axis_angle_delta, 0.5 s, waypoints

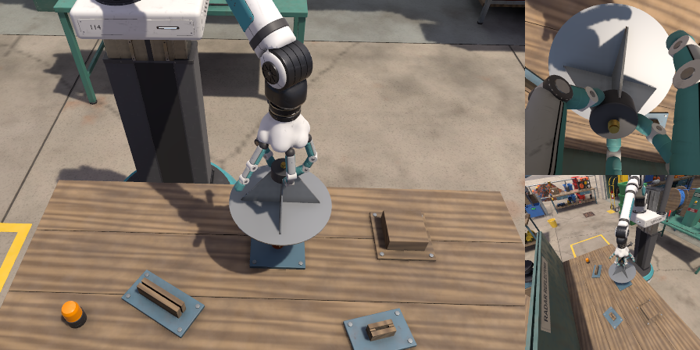R 545 416 296, 3 1 -100, 65 76 3, 45, tips 0 -28 143, 89 -29 145, 18 26 144, -17 26 145, -100 -32 140. Base. Camera 1183 375 976, -67 0 -74, -1 100 1

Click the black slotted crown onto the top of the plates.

position: -0.3 -0.1 -0.1; rotation: -0.59 0.81 -0.05 0.9; gripper: 3.0; thumb: 0.0 3.2 -2.0; index: 0.1 0.0 0.0; middle: -1.9 -2.7 -1.7; ring: 1.8 -2.8 -1.8; little: 0.0 -0.1 0.0
